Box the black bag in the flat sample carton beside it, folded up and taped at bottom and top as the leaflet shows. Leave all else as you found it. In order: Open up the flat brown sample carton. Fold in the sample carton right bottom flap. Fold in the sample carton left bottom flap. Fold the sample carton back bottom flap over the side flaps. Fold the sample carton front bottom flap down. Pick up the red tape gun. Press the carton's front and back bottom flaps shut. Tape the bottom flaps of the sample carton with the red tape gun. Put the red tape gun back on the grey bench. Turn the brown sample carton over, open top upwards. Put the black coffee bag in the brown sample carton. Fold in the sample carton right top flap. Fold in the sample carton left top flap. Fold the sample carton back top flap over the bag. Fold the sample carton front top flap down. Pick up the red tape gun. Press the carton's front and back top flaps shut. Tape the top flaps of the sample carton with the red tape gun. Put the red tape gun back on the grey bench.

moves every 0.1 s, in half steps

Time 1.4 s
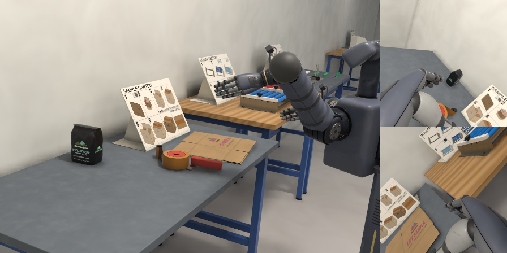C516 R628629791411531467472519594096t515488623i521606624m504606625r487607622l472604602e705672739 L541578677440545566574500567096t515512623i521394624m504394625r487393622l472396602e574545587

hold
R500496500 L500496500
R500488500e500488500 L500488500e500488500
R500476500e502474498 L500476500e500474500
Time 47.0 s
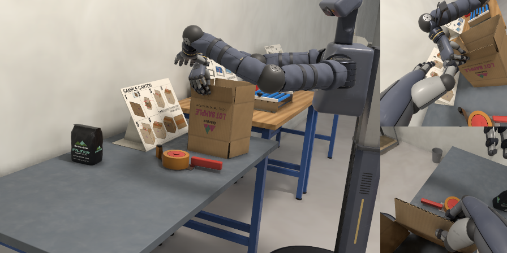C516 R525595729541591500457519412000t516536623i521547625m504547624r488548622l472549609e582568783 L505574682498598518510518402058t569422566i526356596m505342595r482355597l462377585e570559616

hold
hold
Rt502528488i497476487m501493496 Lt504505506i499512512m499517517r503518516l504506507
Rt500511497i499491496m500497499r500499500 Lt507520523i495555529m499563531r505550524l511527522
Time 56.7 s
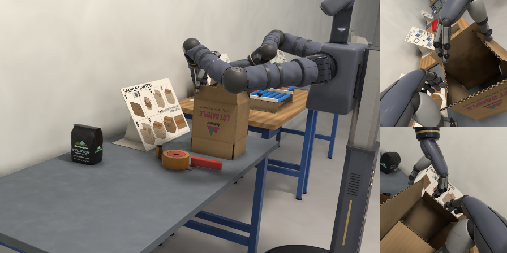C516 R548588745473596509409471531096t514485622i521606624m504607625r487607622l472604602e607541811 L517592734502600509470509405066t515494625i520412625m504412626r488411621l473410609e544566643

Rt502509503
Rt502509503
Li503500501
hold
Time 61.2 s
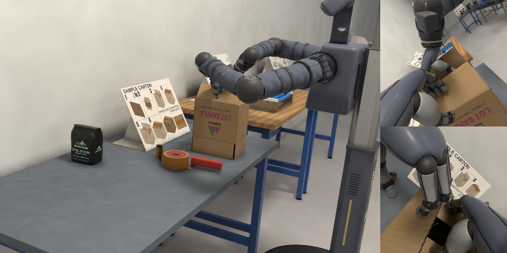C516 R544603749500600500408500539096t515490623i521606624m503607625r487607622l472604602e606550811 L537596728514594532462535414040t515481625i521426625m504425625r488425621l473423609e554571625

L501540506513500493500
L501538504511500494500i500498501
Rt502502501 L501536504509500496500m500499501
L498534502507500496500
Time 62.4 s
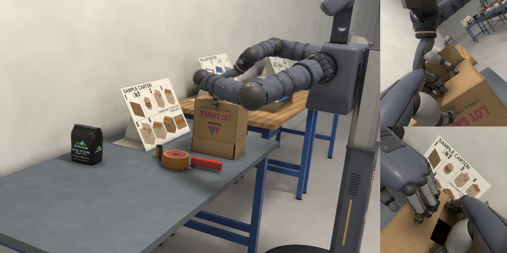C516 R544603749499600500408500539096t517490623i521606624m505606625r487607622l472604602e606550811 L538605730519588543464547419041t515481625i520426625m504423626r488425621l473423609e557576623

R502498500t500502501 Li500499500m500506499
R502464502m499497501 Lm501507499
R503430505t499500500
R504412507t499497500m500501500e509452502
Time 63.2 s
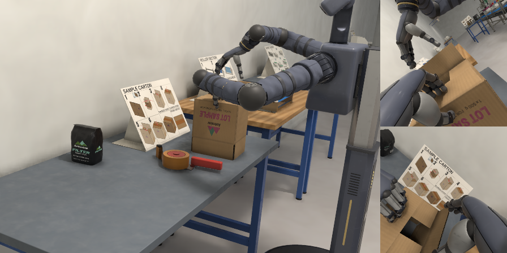C516 R550579761499600500408499540096t516488623i521606624m504606625r487607622l472604602e613538819 L538605729519588544464547420041t515481625i521425625m504425625r488425621l473423609e557576623

R536516582
R524546554
R505560515
R483534467
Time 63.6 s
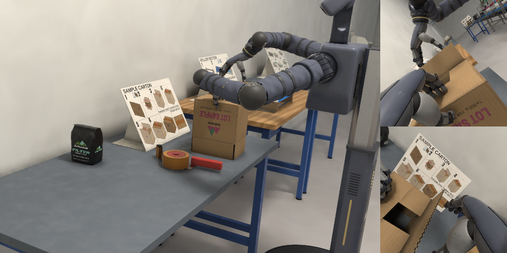C516 R554588770500600499408500540096t515488623i521606624m504606625r487607622l472604602e621544829 L538605730519588543464547419040t515481625i521425625m504427625r488425621l473423609e557576623

R469506433 Lm500503500
R467510425502502500500
R472528437e458504448
R480542453 Lt499499499m500500501
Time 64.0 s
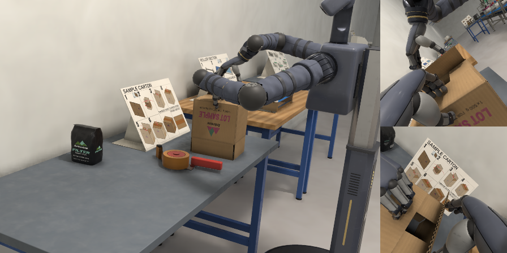C516 R547591756499600501409499541096t514488622i519607624m504606625r487607622l472604602e611544818 L538605729518588543464547419041t515483625i521425625m504429624r488425621l473423609e557576623

R487550468i503498501
R492554483i503498501 Lt499498499m500499501
R497550495i503497501 Lm500499501
R500534500 Lt500499500m500499501
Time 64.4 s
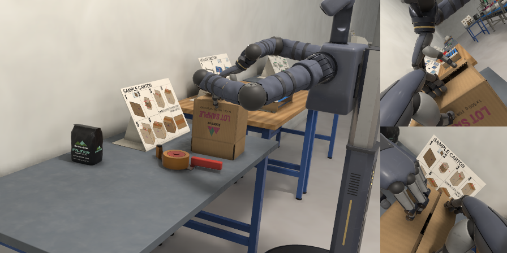C516 R546600752499600500409499541096t515487622i522606624m504606625r487607622l472604602e607549814 L538605729519588543464547419041t515481624i521425625m504426625r488425621l473423609e557576623

R500520502 Lm501500501
Rm500500501 Lm501500501
Rt500501500i499500500
Rt500502500i499501500
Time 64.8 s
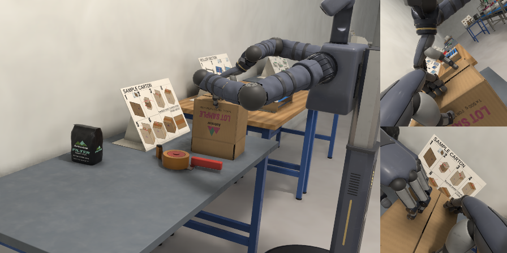C516 R546601752498600501409498541096t516488622i522605624m504606625r487607622l472604602e607550814 L538605729518588543464547419041t515481624i521425625m504425625r488425621l473423609e557576623

Rt500501501
Rt500500501i499501500
Rt500499500i499500500m501500501 Lm500500501
hold
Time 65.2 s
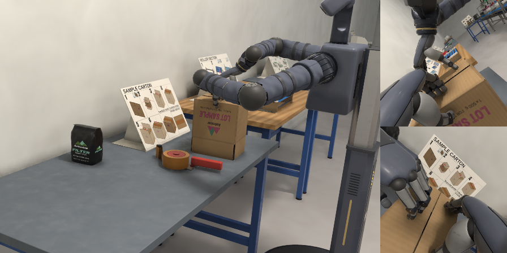C516 R546601752498600501409498541096t516488623i521606624m504606625r487607622l472604602e607550814 L538605729518588543464547419041t515481624i521425625m504425625r488425621l473423609e557576623

R504492509 L496490493
R509464525 L489458476
R514440538e528464535 L484432463
R520430543t499500500e532458536 L483420459500500500500
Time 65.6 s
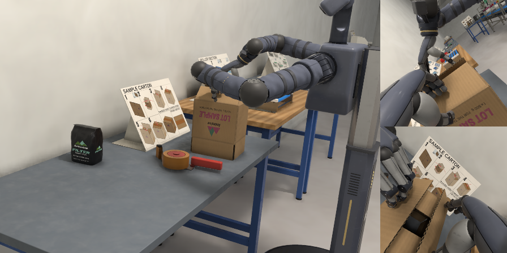C516 R548592758499600500409499541096t516487623i521606624m505606626r487607622l472604602e611546818 L535595724519588543464547419041t515481624i521425625m504425626r488425621l473423609e558572620

R521428542m499500499 L483418459m500500499
R520432545 L483418459m500500499
R514448536 L485436467
R508474519 L492468483
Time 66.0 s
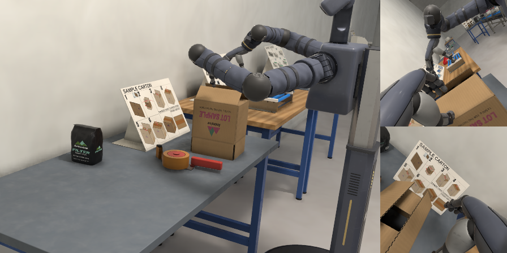C516 R552579766499600500409499541096t515487623i521606624m504606625r487607622l472604602e617539824 L532579716519588543464547419041t515481624i521425625m504425625r488425621l473423609e559567618

hold
hold
hold
hold
hold
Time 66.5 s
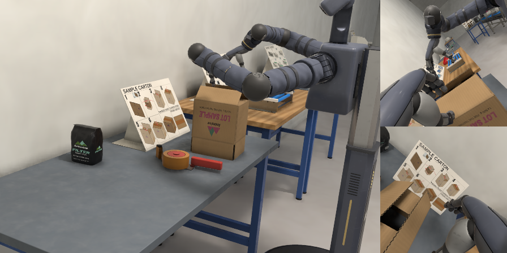C516 R552579766500600500409500541096t515487623i521606624m504606625r487607622l472604602e618539825 L532579716519588543464547419041t515481624i521425625m504425625r488425621l473423609e559567618

L503500503
hold
hold
L500500500
R500500500
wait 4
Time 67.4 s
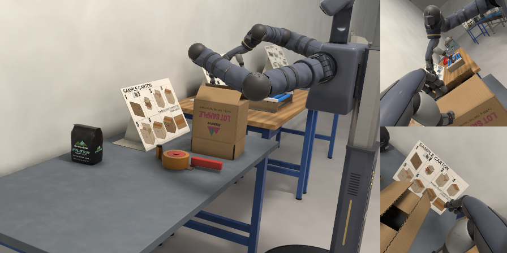C516 R552579766500600500409500541096t515487623i521606624m504606625r487607622l472604602e618539825 L532579716519588543464547419041t515481624i521425625m504425625r488425621l473423609e559567618

hold
hold
R500500502
hold
hold
hold
hold
hold
hold
R500500500
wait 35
Lt500504501i500494500m500498500
Lt500520501i501477497m500485499r500492500l499497500
Lt500539495i500462492m500466495r500477499l499487498
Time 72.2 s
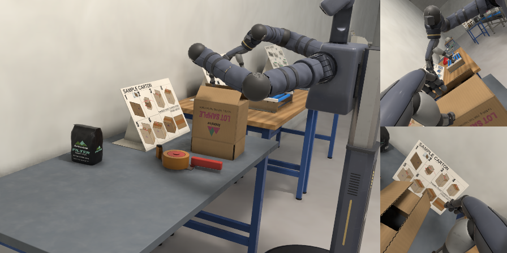C516 R552579766500600500409500541096t515487623i521606624m504606625r487607622l472604602e618539825 L532579716519588543464547419052t515486625i521418625m504421625r488424621l473422609e559567618

Lt499545487i500455484m500457489r500458491l498473492
Lt500537482m500462486r500459487l498463482
Li500481488m500478489r500470487l497467478
Lt501508493i500493495m500487492l499479483
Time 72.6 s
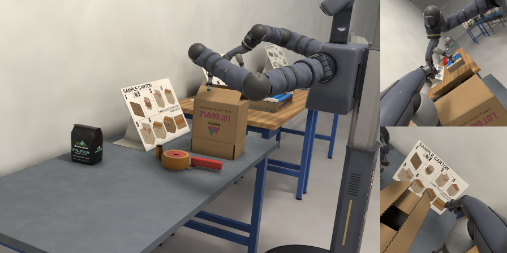C516 R552579766500600500409500541096t515487623i521606624m504606625r487607622l472604602e618539825 L532579716519588543464547419096t514534610i521374609m504375612r487378610l470385594e559567618

Lt501503497r500491494l500490490
hold
Lm500499499
R510496516499494504500t500508502i500495501m500494500r500495500l500497502 L493500495495500503500t500496504i500505505m500506505r500505504l502505506
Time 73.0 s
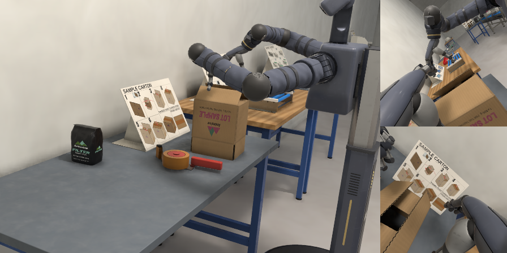C516 R552579766500600500409500541096t515487623i521606624m504606625r487607622l472604602e618539825 L532579716519588543464547419096t515536607i521371607m504369609r487370605l470376585e559567618

R529488551500482510500 L477502489481498508500i500505504r500505504
R546484582501474516500i500495501m500494501l500497502e598514585 L466504485472498512500t500496504i500505505r500505504l502505505
R551482593500472520500t500505501i500498501m500499501r500496500l501497502e619520587 L462504486468496513500t499496503i500506505m500505504r500504504l501503503
R551482591500472520500t500510501i500495501m500499500e627528575 L461508482470496513500t499496502m500504503r500504504
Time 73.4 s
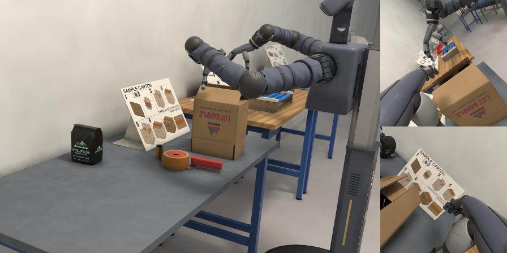C516 R560576781488599500404488525090t515495625i521600625m504600626r487602622l472601604e637542841 L525580712511596526463529412096t515532612i521376613m504376614r487375609l472382591e555565622

R547482586502472518500t500502500i500498500e632534563 L462520477473496510500t500496502
R547482584502470518500t500507501i500496501m500497500e639534548 L462540474481496508500t500497502
R547482584502470518500t500494499i500502499m500499500e642528533 L461566472t500499501i500503501m500502501
R548482588500472518500 L463582469498496500500t500501499i500500499m501500500
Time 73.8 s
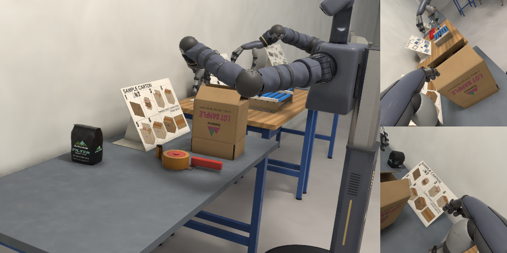C516 R570572800474597497403474502082t515501625i521597626m504598626r487599622l473599605e668549851 L516590706505599513464514408096t515527614i521380616m504379616r488378613l472382592e554566624

R548484588500472518500 L463586469t500499500m500499500
R548484588502472518500 L463586469500496502500t500499500i500498499m500499499
R546484588502470518500 L462586467500496502500
R536484572501476516500 L459582464500496500500
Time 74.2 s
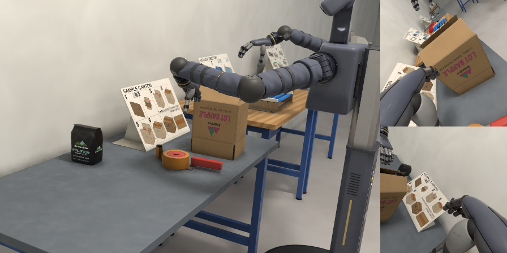C516 R580568820462592491410461481088t515495624i521599625m504599625r487599622l473599605e694554850 L508609699505599514467514407096t515527614i521379615m504379616r488378613l472382592e555570623

R518492537 L459580462498496500500
L458580458498496500500
L461582459500496500500
L468586468
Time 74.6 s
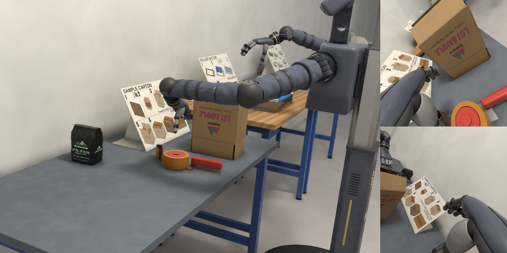C516 R583567824459591489412458477089t515495624i521599625m504599625r487599622l473599605e699555849 L498627690505599514470514406096t515527614i521380615m504379616r488378613l472382592e554576627

L487592486
L500576498
L500536502
L500506500
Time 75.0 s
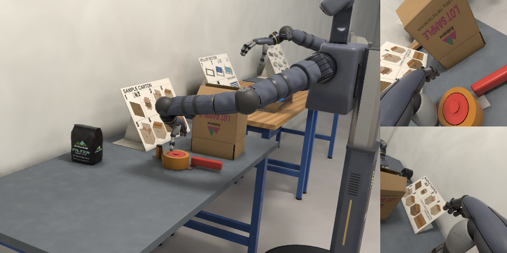C516 R583567824459591489412458477089t515495624i521599625m504599625r487599622l473599605e698555849 L497642689505599514470514406096t515527614i521380615m504379616r488378613l472382592e554582631

hold
hold
L500500500
hold
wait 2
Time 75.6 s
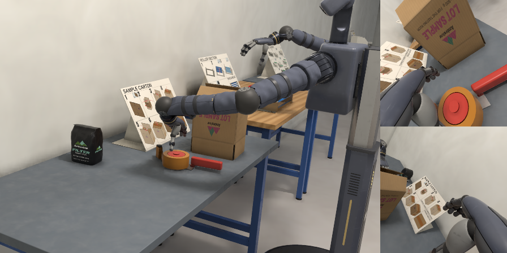C516 R583567824459591490412458477089t515495624i521599625m504599625r487599622l473599605e698555849 L497642689504599513470514406096t515527614i521380615m504379616r488378613l472382592e554581630

L499528494
L498556490
L499558494
L500548498
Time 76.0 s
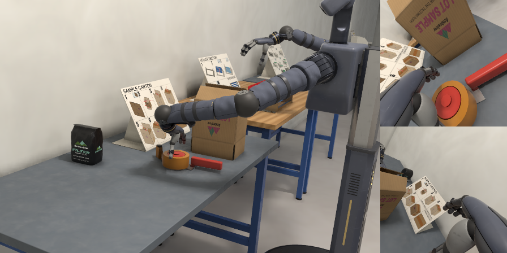C516 R583567824459591490412458477089t515495624i521599625m504599625r487599622l473599605e698555849 L496651687505599514470514406096t515527614i521380615m504379616r488378613l472382592e554585633

L500546500
L500540500
L502524502
L500508500
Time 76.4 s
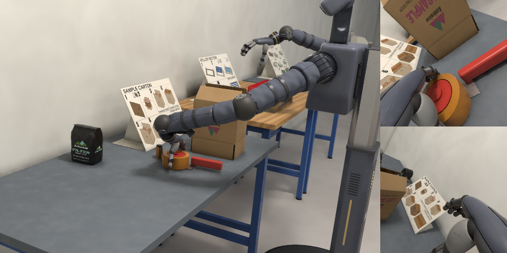C516 R583567824459591490412458477089t515495624i521599625m504599625r487599622l473599605e698555849 L496659687505599514470514406096t515527614i521380615m504379616r488378613l472382592e553589637

hold
hold
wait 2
Lt500499501i500505504m500504504r500506504l500504504
hold
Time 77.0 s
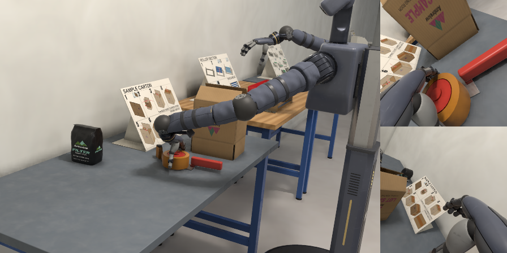C516 R583567824459591490412458477089t515495624i521599625m504599625r487599622l473599605e698555849 L496659687504599513470514406096t515527614i521380615m504379616r488379613l472383592e553589637

Lt500499501i500506504m500505504r500506504l500504504
Lt500498502i500501500m500506504r500506503l500505504
Lt500497502m500506503r500505503l500505504
Lt500496502m500506503r500505503
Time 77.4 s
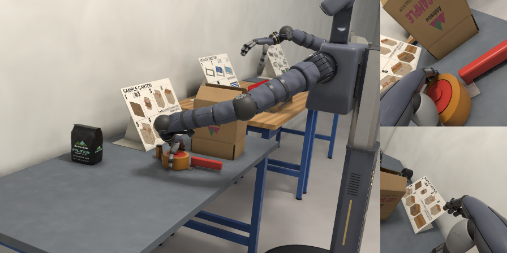C516 R583567824459591490412458477089t515495624i521599625m504599625r487599622l473599605e698555849 L496659687504599514470514406096t515524617i521382617m504385621r488387618l472389598e553589637

Lt500495503m500501500r500504503l500504503
Lt500496503r500505502l500507505
Lt500496502r500505502
Lt500495503r500501500l500505503
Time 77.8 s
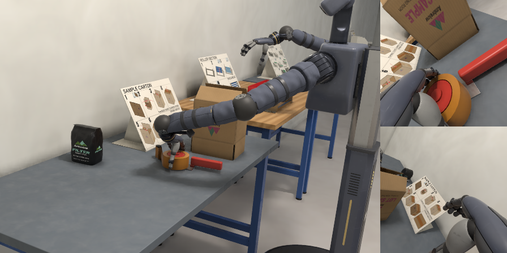C516 R583567824459591490412458477089t515495624i521599625m504599625r487599622l473599605e698555849 L496659687504599513470514406096t515519620i521382617m504386622r487392621l472396603e553589637

Lt500493503
hold
Lt500493503
Lt500492503i500504502m500503501r500499500l500494496
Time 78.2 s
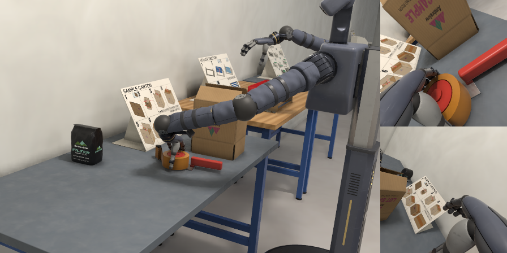C516 R583567824459591490412458477089t515495624i521599625m504599625r487599622l473599605e698555849 L496659687504599513470514406096t515513623i521382617m504386621r487391620l472398604e553589637

Lt501475505i500512505m500508502r500501500
Lt501458503i500520506m500513502r500504501
Lt501455501i499522506m500515502r500505501l501500500
Li499523506m500517502r501509502l500502501
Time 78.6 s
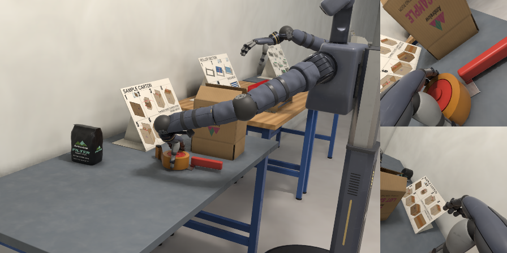C516 R583567824459591490412458477089t515495624i521599625m504599625r487599622l473599605e698555849 L496659687505599513470514406096t516504625i521385618m504387622r487391620l472393600e553589637

Lt500462500
hold
hold
L500490500
L500472500
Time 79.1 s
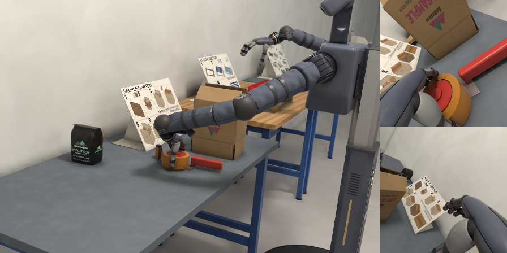C516 R582567824459591490412458477089t515495624i521599625m504599625r487599622l473599605e698555849 L496658687505599513470514406096t516504625i521385618m504387622r487392620l472395601e553589637

L500434500
L500402500t499462500i500521506
L502388500e501448465
L502388500
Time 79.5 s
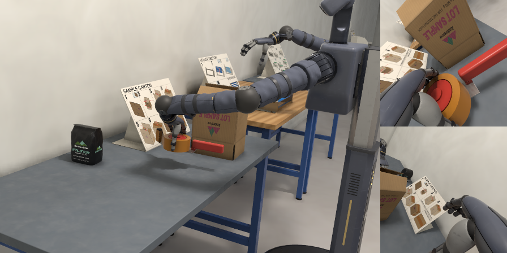C516 R583567824459591490412458477089t515495624i521599625m504599625r487599622l473599605e698555849 L496638687504599513470514406096t515504625i521386618m504387622r487392620l472395601e554580630

L500390500
L498394502
L495398515
L492402530
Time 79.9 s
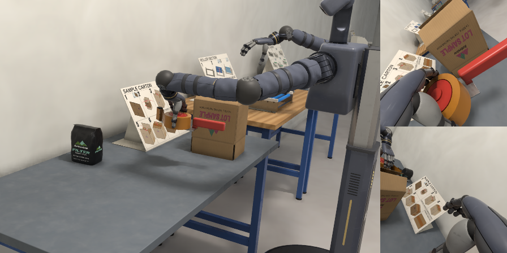C516 R582567824459591490412458477089t515495624i521599625m504599625r487599622l473599605e698555849 L495615689504599513470514406096t515504625i521386618m504387622r487392620l472395601e553572627

L487406546500500500500
L485410554500498500500t498462500r502508502
L484410557
R499498496500496500500 L484410557
